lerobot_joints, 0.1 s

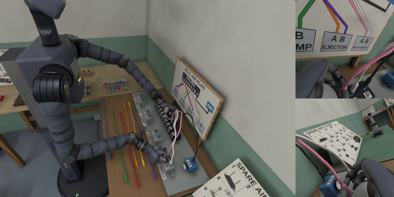R joints -6 11 -10 94 -69 -52 157, 547 -345 82, 94 -6 -34, -1 -99 13, 0, tips 18 35 107, 19 56 108, 6 45 63, -10 43 56, -22 42 51. L joints 67 7 -109 52 41 6 109, 640 -121 95, -10 -82 -56, -99 12 -1, 0, tips 18 -36 105, 18 -56 108, 6 -45 62, -10 -43 56, -22 -42 51. Torso joints 787. Base. Camera 304 -762 843, 19 75 -63, 98 -21 4
{"right_j1.pos": -5.6, "right_j2.pos": 11.4, "right_j3.pos": -10.5, "right_j4.pos": 93.7, "right_j5.pos": -68.6, "right_j6.pos": -51.9, "right_j7.pos": 157.5, "right_grip.pos": 0, "right_thumb_x.pos": 18.1, "right_thumb_y.pos": 35.3, "right_thumb_z.pos": 106.6, "right_index_x.pos": 18.6, "right_index_y.pos": 55.7, "right_index_z.pos": 108.2, "right_middle_x.pos": 6.3, "right_middle_y.pos": 45.2, "right_middle_z.pos": 63.0, "right_ring_x.pos": -9.8, "right_ring_y.pos": 43.1, "right_ring_z.pos": 56.3, "right_little_x.pos": -22.1, "right_little_y.pos": 42.0, "right_little_z.pos": 51.2, "left_j1.pos": 67.0, "left_j2.pos": 7.5, "left_j3.pos": -109.3, "left_j4.pos": 51.7, "left_j5.pos": 40.8, "left_j6.pos": 6.4, "left_j7.pos": 108.6, "left_grip.pos": 0, "left_thumb_x.pos": 17.7, "left_thumb_y.pos": -35.8, "left_thumb_z.pos": 105.3, "left_index_x.pos": 18.5, "left_index_y.pos": -56.2, "left_index_z.pos": 108.3, "left_middle_x.pos": 6.3, "left_middle_y.pos": -44.8, "left_middle_z.pos": 62.3, "left_ring_x.pos": -9.8, "left_ring_y.pos": -42.6, "left_ring_z.pos": 56.0, "left_little_x.pos": -21.9, "left_little_y.pos": -41.9, "left_little_z.pos": 50.6, "t1.pos": 787.0, "forward.pos": 0.0, "left.pos": 0.0, "turn_left.pos": 0.0}

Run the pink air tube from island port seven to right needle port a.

{"right_j1.pos": -5.7, "right_j2.pos": 11.5, "right_j3.pos": -10.5, "right_j4.pos": 93.8, "right_j5.pos": -68.6, "right_j6.pos": -51.9, "right_j7.pos": 157.3, "right_grip.pos": 0, "right_thumb_x.pos": 17.2, "right_thumb_y.pos": 53.4, "right_thumb_z.pos": 95.6, "right_index_x.pos": 23.6, "right_index_y.pos": 36.0, "right_index_z.pos": 93.0, "right_middle_x.pos": 6.3, "right_middle_y.pos": 44.7, "right_middle_z.pos": 63.7, "right_ring_x.pos": -9.9, "right_ring_y.pos": 42.8, "right_ring_z.pos": 56.9, "right_little_x.pos": -21.8, "right_little_y.pos": 41.9, "right_little_z.pos": 51.4, "left_j1.pos": 66.9, "left_j2.pos": 7.4, "left_j3.pos": -109.8, "left_j4.pos": 51.5, "left_j5.pos": 40.9, "left_j6.pos": 6.4, "left_j7.pos": 108.7, "left_grip.pos": 0, "left_thumb_x.pos": 20.4, "left_thumb_y.pos": -54.4, "left_thumb_z.pos": 94.7, "left_index_x.pos": 23.5, "left_index_y.pos": -37.1, "left_index_z.pos": 94.4, "left_middle_x.pos": 6.2, "left_middle_y.pos": -44.9, "left_middle_z.pos": 62.2, "left_ring_x.pos": -9.9, "left_ring_y.pos": -42.3, "left_ring_z.pos": 56.4, "left_little_x.pos": -21.6, "left_little_y.pos": -42.0, "left_little_z.pos": 50.6, "t1.pos": 786.6, "forward.pos": 0.0, "left.pos": 0.0, "turn_left.pos": 0.0}
